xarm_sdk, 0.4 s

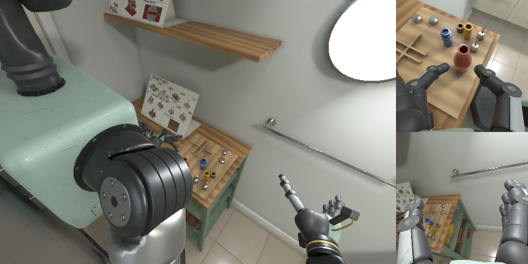R 409 -463 392, 91 35 -21, 30 -92 -25, 126, tips 0 -75 145, 23 74 147, 0 74 147, -23 74 147. L 395 69 146, 37 -68 -64, -89 -46 -3, 41, tips 0 30 145, 23 -103 129, 0 -28 147, -23 -102 129. Base. Camera 4 -382 851, 58 45 -68, 64 -76 4
right.set_servo_cartesian([409.1, -463.4, 392.3, -129.7, -70.8, -30.9])
right.set_gripper_position(850)
right.move_thumb(0.0, -75.3, 145.1)
right.move_index(23.0, 73.7, 146.7)
right.move_middle(0.0, 73.7, 146.7)
right.move_ring(-23.0, 73.7, 146.7)
left.set_servo_cartesian([395.0, 68.7, 146.0, -177.7, -50.5, -64.3])
left.set_gripper_position(274)
left.move_thumb(0.0, 29.9, 145.1)
left.move_index(23.0, -103.1, 128.7)
left.move_middle(0.0, -28.4, 146.7)
left.move_ring(-23.0, -102.3, 129.2)
base.move(0.0, 0.0, 0.0)

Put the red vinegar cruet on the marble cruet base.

right.set_servo_cartesian([408.8, -463.3, 392.3, -129.6, -70.8, -31.0])
right.move_index(23.0, 73.6, 146.8)
right.move_middle(0.0, 73.6, 146.8)
right.move_ring(-23.0, 73.6, 146.8)
left.set_servo_cartesian([392.8, 55.5, 142.4, -177.4, -50.6, -64.5])
left.set_gripper_position(278)
left.move_thumb(0.0, 30.7, 145.1)
left.move_index(23.0, -103.1, 128.5)
left.move_middle(0.0, -29.0, 146.6)
left.move_ring(-23.0, -101.9, 129.4)
base.move(0.1, 0.1, 0.0)
